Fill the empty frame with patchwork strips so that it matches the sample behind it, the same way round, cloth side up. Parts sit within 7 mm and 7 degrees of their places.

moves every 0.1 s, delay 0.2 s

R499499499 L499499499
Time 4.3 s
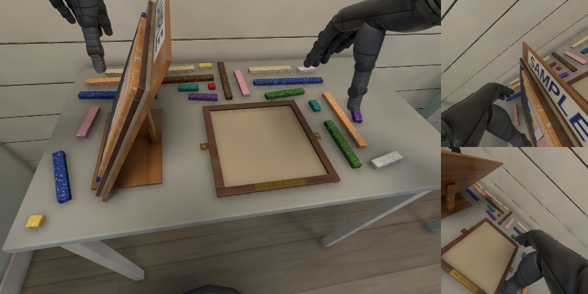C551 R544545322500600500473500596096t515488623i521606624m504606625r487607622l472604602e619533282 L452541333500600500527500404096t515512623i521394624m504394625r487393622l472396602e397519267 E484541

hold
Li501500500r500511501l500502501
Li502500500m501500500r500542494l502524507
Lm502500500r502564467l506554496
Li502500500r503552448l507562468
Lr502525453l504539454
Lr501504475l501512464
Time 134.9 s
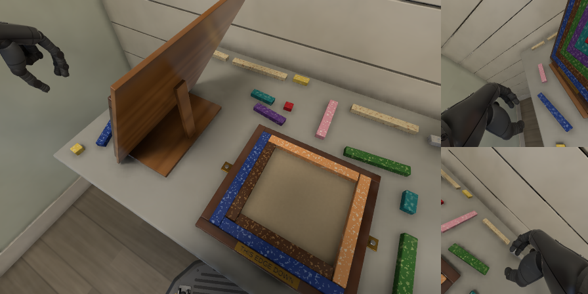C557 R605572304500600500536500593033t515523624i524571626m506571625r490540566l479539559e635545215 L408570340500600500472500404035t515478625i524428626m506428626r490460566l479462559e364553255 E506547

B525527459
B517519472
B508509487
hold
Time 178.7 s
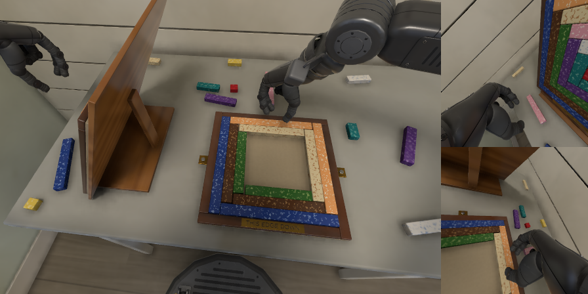C557 R529589336510599489428515568034t515523624i524572625m507571625r490540566l478539559e606533280 L408570339500600501472501404035t515478625i524428626m506428626r490460566l479462559e364553255 E506547

R505498550504471506500e472521523
R505499548503472505500e463518525
R504500542503476505500e457515525
R504503536502479505500e452513523
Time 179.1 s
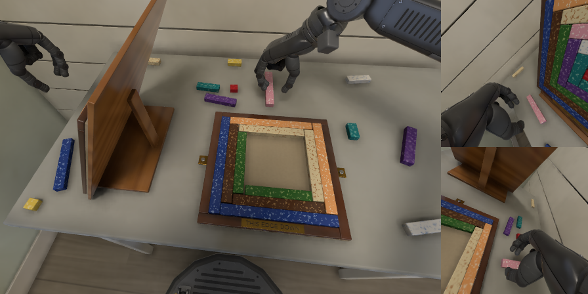C557 R531588357505600497406506533034t515523624i524572625m507571625r490540566l478539559e595542289 L408570339500600501472501404035t515478625i524428626m506428626r490460566l479462559e364553254 E506547

R504504526502485503500
R503507516502490502500
R503505508501495501500
hold
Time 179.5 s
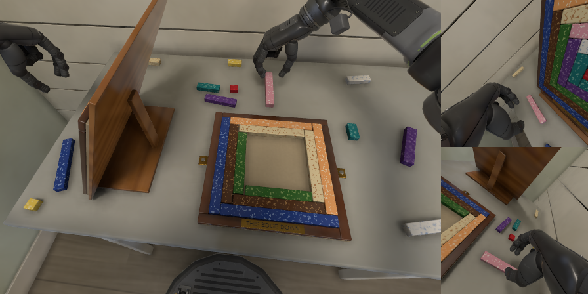C557 R531591369500600499401500511034t515523624i524572625m507571625r490540566l478539559e578546297 L408570339500600500472500404035t515478625i524428626m506428626r490460566l479462559e364553254 E506547

hold
hold
hold
hold
R501498499
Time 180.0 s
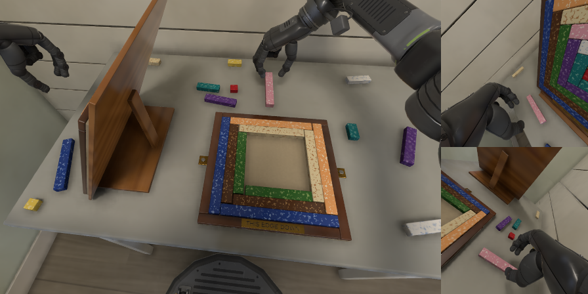C557 R532592370500600499400500509034t515523624i524572625m507571625r490540566l478539559e576547298 L408570339500600501472501404035t515478625i524428626m506428626r490460566l479462559e364553254 E506547

hold
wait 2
R501506499501500500500t500499500i500501500m500501500
R501514499
R501522498
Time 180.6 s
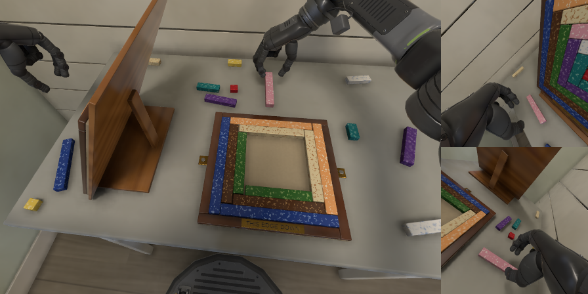C557 R532592370500600500400500509034t515523624i524572625m507571625r490540566l478539559e576547298 L408570339500600501472501404035t515478625i524428626m506428626r490460566l479462559e364553254 E506547

R501525498
R501521498
R500513499
R500504499501500500500
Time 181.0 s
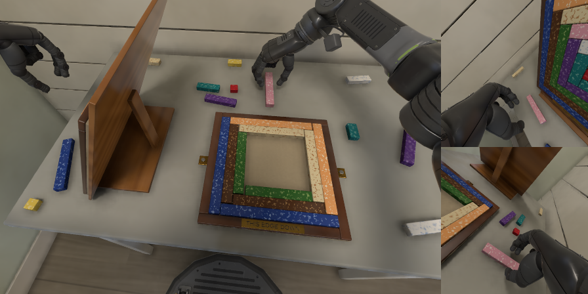C557 R532602370500600500400500509035t515522624i524573625m507572625r490540566l478539559e577552297 L408570339500600500472500404035t515478625i524428626m506428626r490460566l479462559e364553254 E506547

hold
hold
hold
R501501498t500503500i500497500m500497500
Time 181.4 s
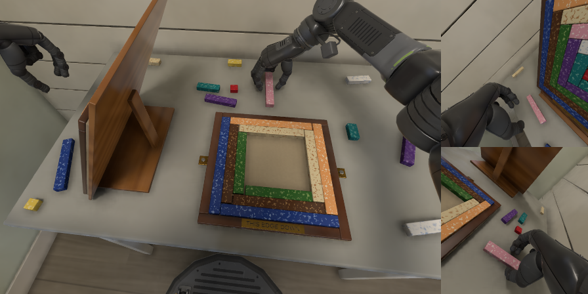C557 R532603370500600501400500509035t515522624i524573625m507572625r490540566l478539559e577553297 L408570339500600501472501404035t515478625i524428626m506428626r490460566l479462559e364553254 E506547

Rt500508500i500492500m500492500
R501501499499501500500t500511500i500488500m500489500
Rt501504500i500499500m499498500
R500499499500500500500i500499500m499499500
Rt501502499i500498499m500498499
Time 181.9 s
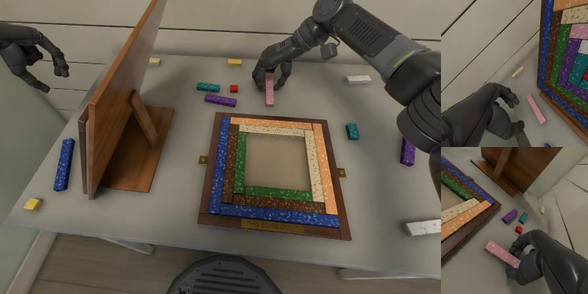C557 R532604370500600500401500510020t515529625i524564626m507564626r490540566l478539559e577553297 L408570339500600500472501404035t515478625i524428626m506428626r490460566l479462559e364553254 E506547

Rt500507498i500494499m500495498r500500499l501500499
R501497498t501511497i499493498m500493498r500500497l501500497
R501487498t501511497i499494499
R501475496500500499500r500500497
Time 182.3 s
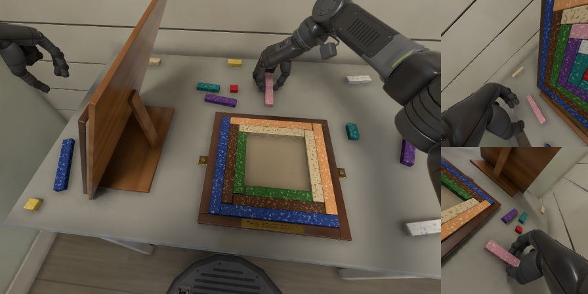C557 R532604370500600500400500510019t515529624i524563625m506563625r490540565l479539558e577553297 L408570339500600500472501404035t515478625i524428626m506428626r490460566l479462559e364553254 E506547

R502467481499500497500r500500497l500500498e521480494
R504468463497500495500l500500498e538478486
R507478447496500493500r500500497l500500498e546481480
R508489439495499491500r500500497l501501498e543486477
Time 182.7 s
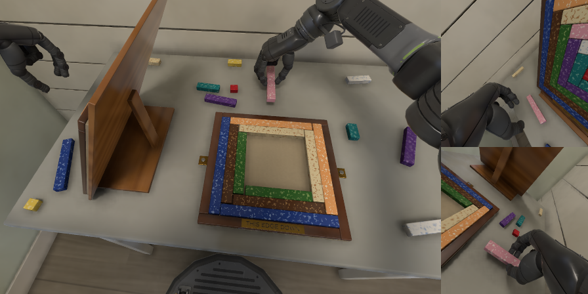C557 R532594365503600499401503510018t515530624i524563626m506563625r490540561l479540556e586547294 L408570339500600500472501404035t515478625i524428626m506428626r490460566l479462559e364553254 E506547

R508495434495499490500e539488475
R508497432494500490500r500501498l500501498e534489476
R508496432494500490500e529488477
R508498433494500490500e524489479
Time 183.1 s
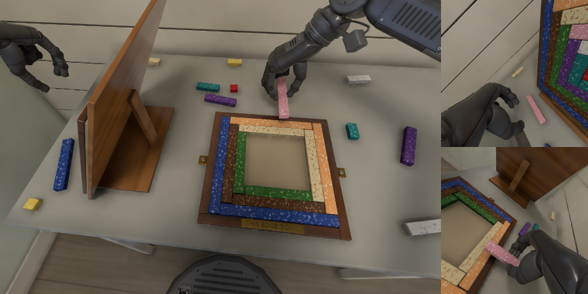C557 R535590341516599494402516509018t515530624i524563626m506563625r490540558l479540553e602541284 L408570339500600501472501404035t515478625i524428626m506428626r490460566l479462559e364553254 E506547

R507499439495500491500r499501499l500501498e519489481
R506504447496500492500e514493485
R505508462497500495500
R503510479498501497500r500501499
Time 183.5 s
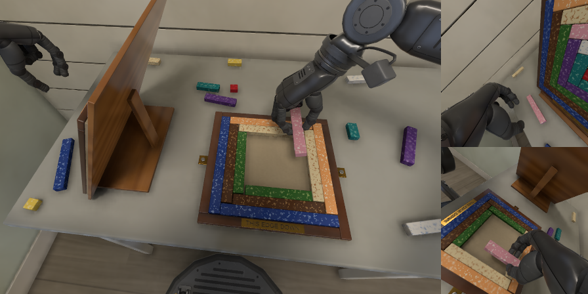C557 R539590315529595487405530507018t515530624i524563626m506563625r490541557l478541551e611537276 L408570340500600501472501404035t515478625i524428626m506428626r490460566l479462559e364553255 E506547

R502508491
R501503496499500500500
hold
hold
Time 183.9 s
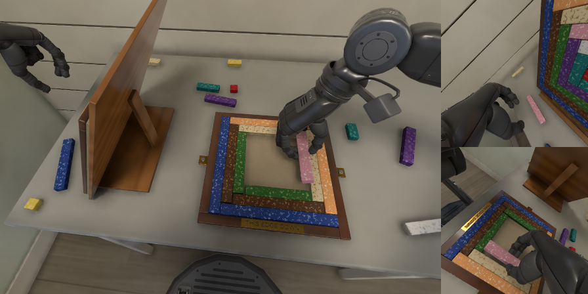C557 R540593307533593485406534507018t515530624i524563626m506563625r490542556l478542551e613538275 L408570340500600500472500404035t515478625i524428626m506428626r490460566l479462559e364553255 E506547

R501505500499499500500
R501511501
R501514501
R501512500500499500500
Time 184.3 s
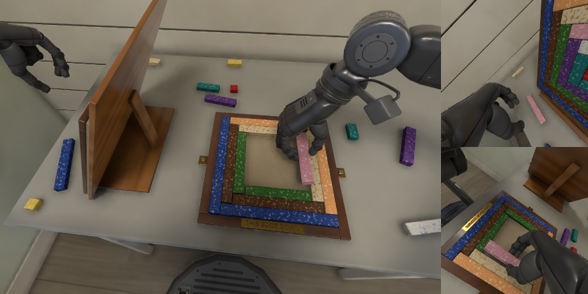C557 R540595307533593484406534506018t515530624i524563626m506563625r490542556l478542551e612539275 L408570340500600501472501404035t515478625i524428626m506428626r490460566l479462559e364553255 E506547

R501508501
R501504503501500500500
R501502501504500500500
R501503498507500499500
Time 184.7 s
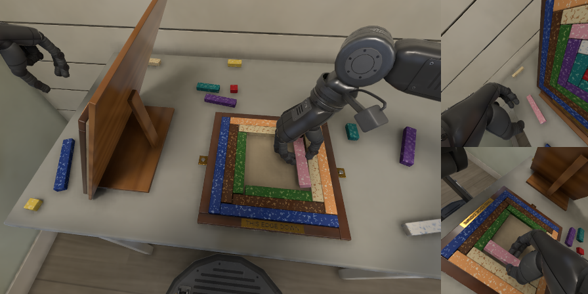C557 R540599308533593484406534505018t515530624i524563626m506563625r490542556l478542551e612541276 L408570340500600500472501404035t515478625i524428626m506428626r490460566l479462559e364553255 E506547

R501504497509500499500
R500504496508500499500
R500502497505500500500
hold
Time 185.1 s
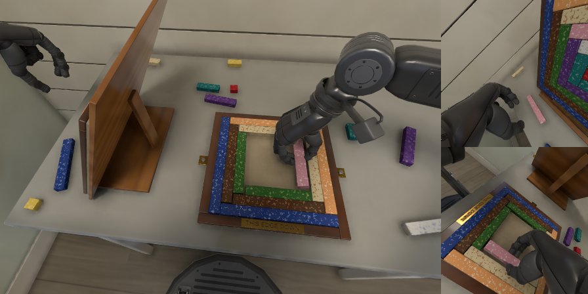C557 R540601308534594493407535508018t516530624i524563626m506563625r490542556l478542551e614541274 L408570340500600501472501404035t515478625i524428626m506428626r490460566l479462559e364553255 E506547

hold
hold
Rt500505499i500497499m500498499 L501501500501506500500
R501498499t500501500i500499500m500499500 L501505502501513500500
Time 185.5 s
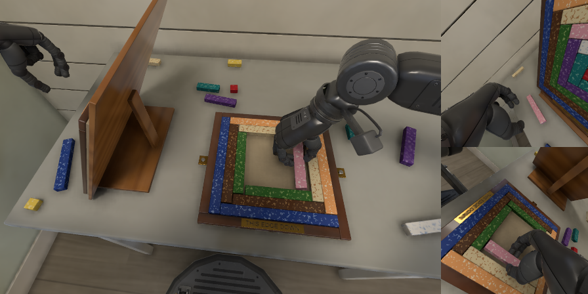C557 R540601308534594496407534509018t516530624i524563626m506563625r490542556l478542551e614541274 L408570340500600500472501404035t515478625i524428626m506428626r490460566l479462559e364553255 E506547

Rt500499500i500501500m500501500 L501510505501522500500
R502497499t500499500i500502500m500502500 L503513507501529499500
R505498499t500498500i500503500m500503500e502496497 L503515507501533499500
R508498498t500497500i500503500m500503500 L503515507501534499500
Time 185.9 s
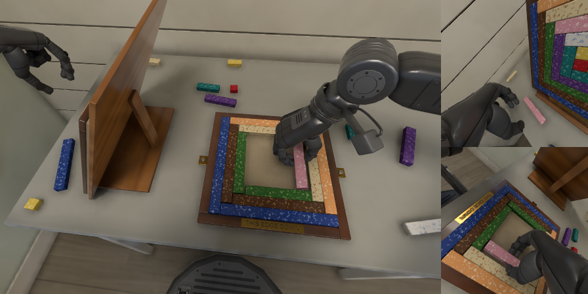C557 R540601308534594496407534509021t515528624i524564626m506564625r490542556l478542551e614541274 L408574342501600501446502416035t515478625i524428626m506428626r490460566l479462559e364555256 E506547

R510499498t500494500i500506500m500506500r500500503l500499503 L502514507501534499500
R510499498t500496500r500499504 L502514508501534499500
Rr500497505l501498506 L503515508501535499500
Rt500499500r500499506l500499503 L503516508501534499500
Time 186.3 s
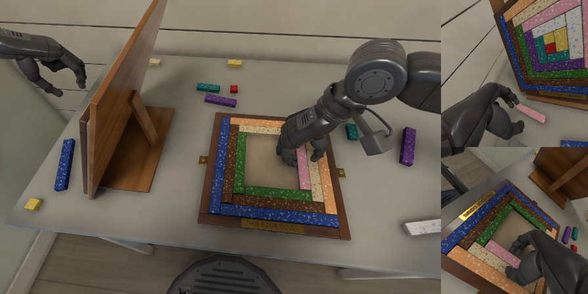C557 R543601308534594496407534509032t515523624i524570626m507570625r490542558l478541553e616540271 L409581345504600501413504450035t515478625i524428626m506428626r490460566l479462559e369562266 E506547

R500499499 L502515508501534499500
R498496499r500501503l500500502 L502514508501533500500
R498488499r500500502 L503512507501530500500
R501480500500501500500 L503510505500525500500e520494526
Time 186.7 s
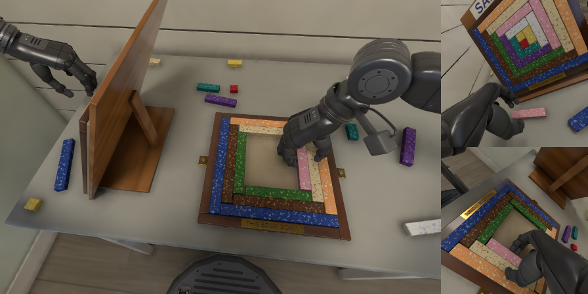C557 R543600307534594496407534509034t515523624i524572626m507571625r490541564l478540556e616540271 L410588349506600500400506496035t515478625i524428626m506428626r490460566l479462559e379566280 E506547

R511472501500506502500l500500502 L502507503500518500500e514491518
R523468504501513503500r500500501 L501503502500512500500e509492512
R536471506502522505500 L501500500
R546480508502528507500e525500459
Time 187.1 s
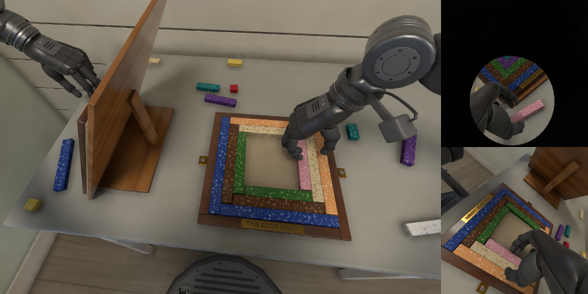C557 R547590308532595494407532518034t515522624i524572626m507571625r490540566l478540559e619537266 L410591351507600498403507524035t515478625i524428626m506428626r490460566l479462559e385563287 E506547

R551483509503530507500l501499501
R551484508504530506500
R551484508505530506500
R551484509505531506500
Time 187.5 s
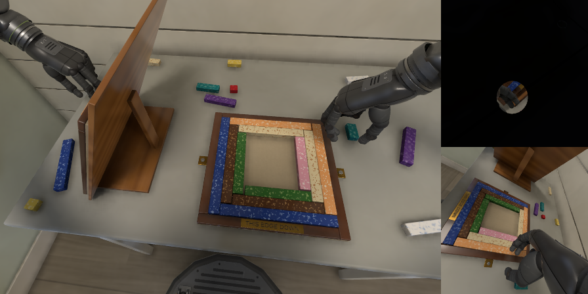C557 R566583312518597487419522555034t515522624i524572626m507571625r490540566l479539560e629538249 L410591351507600498404507525035t515478625i524428626m506428626r490460566l479462559e385563288 E506547

R550484509505530505500
R550484508506531504500
R550484507507530503500
R548484507507529502500
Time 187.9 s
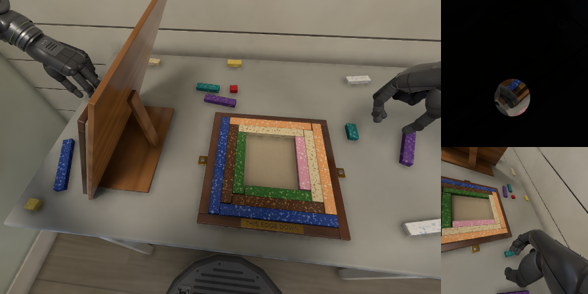C557 R586577316505599489449512585034t515522624i524572626m507571625r490540566l479539560e633541234 L410591351507600498403507525035t515478625i524428626m506428626r490460566l479462559e385563288 E506547

R541486506506525501500
R534489505505522500500
R524492503504516500500
R516494502503510500500
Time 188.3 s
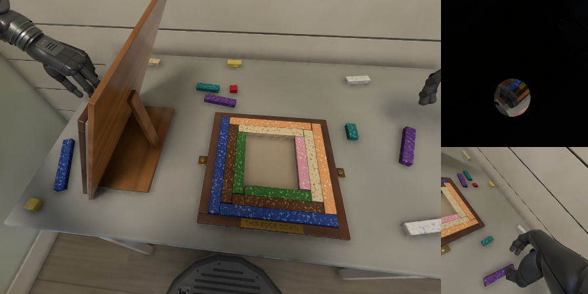C557 R603572319500600497484503599034t515522624i524572626m507571625r490540566l479539560e634543226 L410591351507600498403507525035t515478625i524428626m506428626r490460566l479462559e385563288 E506547

hold
R502498499
hold
hold
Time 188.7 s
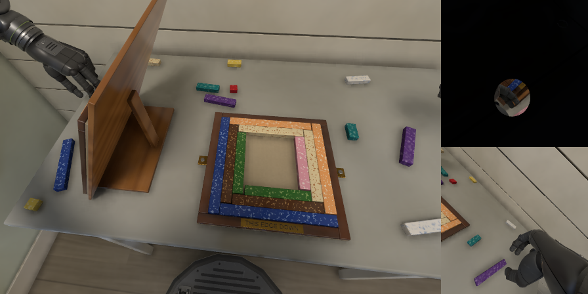C557 R607570320500600500492500600034t515522624i524572626m507571625r490540566l479539560e634543224 L410591351507600498403507525035t515478625i524428626m506428626r490460566l479462559e385563288 E506547

hold
hold
R499499499 L499499499
L498499500
hold
R499499500
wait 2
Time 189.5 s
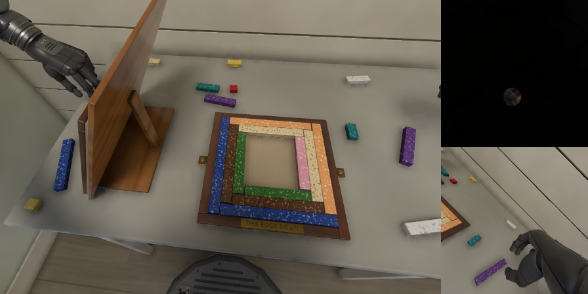C557 R607570320500600500492500600034t515522624i524572626m507571625r490540566l479539560e634543224 L410591351507600498403507525035t515478625i524428626m506428626r490460566l479462559e386563289 E506547

L505505497t500498500i500502500m500502500
L509513496500501500500
L509522496
L507525497
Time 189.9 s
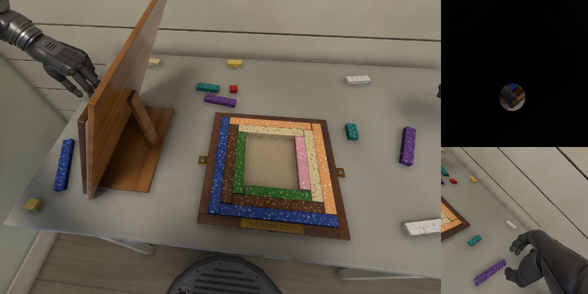C557 R607570320500600500492500600034t515522624i524572626m507571625r490540566l479539560e634543225 L411593351507600498404507525033t515477625i524429626m506429626r490460566l479462559e385564288 E506547

L504522497501500500500
L501514498
L500506499
R500499498
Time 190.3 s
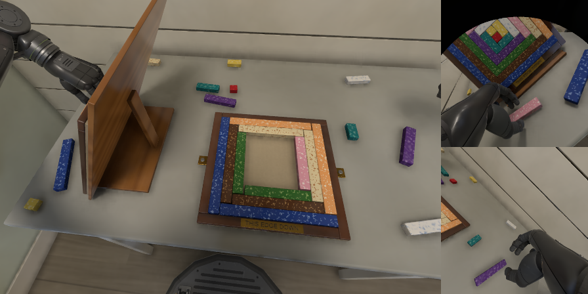C557 R607570320500600500492500600034t515522624i524572626m507571625r490540566l479539560e634543225 L413602350506600498404507526031t515476625i524430626m506430626r490460566l479462559e385569286 E506547

hold
hold
L500500499t500497500i500505500m500503500
L500500500499500499500t500495500i500507500m500506500
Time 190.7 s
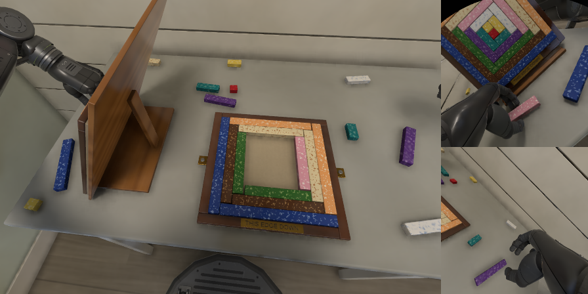C557 R607570320500600500492500600034t515522624i524572626m507571625r490540566l479539560e634543224 L413604350507600499404507526031t515476625i524430626m506430626r490460566l479462559e385569286 E506547

Lt500495500i500507500
Lt500495500i500506500m500506500
L499499499t500498500i500503499m500505500
Lt500496499i499504499m500502499r500500499l500499500
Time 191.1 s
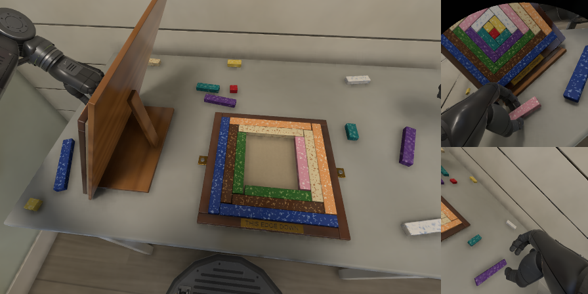C557 R607570320500600500492500600034t515522624i524572626m507571625r490540566l479539560e634543224 L414604350507600498404508526021t515472625i524437626m506436626r490460566l479462559e385569286 E506547

Lt500491497i499505498m500503498r500500497l500499498
L499498499t501487496i499506498m500504497l501500497
L498491499r500500497l501499497
L495480499501499500500t501488497i499507498m500505498r500500497l501499498
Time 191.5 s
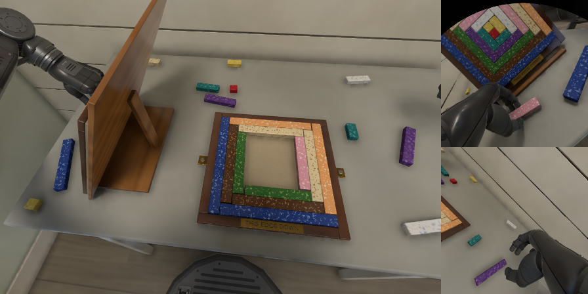C557 R607570320500600500492500600034t515522624i524572626m507571625r490540566l479539560e634543224 L413604350507600498404508526018t515471624i524438626m506437625r490460564l479461557e385569286 E506547

L486464495501494501500r500500497l501499498
L475452488500489501500r500500497l500500498
L465451477500481501500
L459458469500474502500t502488497r500499497l500500498
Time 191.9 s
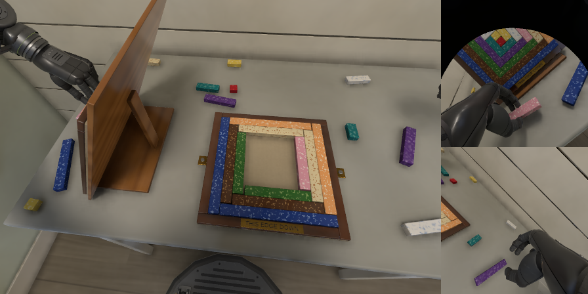C557 R607570320500600500492500600034t515522624i524572626m507571625r490540566l479539560e634543224 L408591348506600499402507518018t515471624i524438626m506437625r490460561l479460555e381564284 E506547

L456461463500470502500
L456462463499470502500e466473441
L457462464499470502500r500499498l500499498
L458463466499471502500
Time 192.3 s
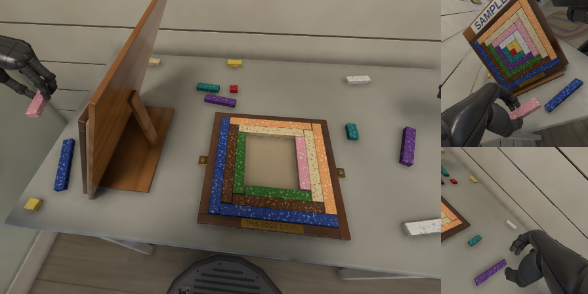C557 R607570320500600500492500600034t515522624i524572626m507571625r490540566l479539560e635543224 L391574335503600501402504479018t515471624i524438626m506437625r490459558l479460553e367556263 E506547

L463466469499474501500
L469472473499478501500r499499499l500499499
L477480481499484501500
L486487488499490501500
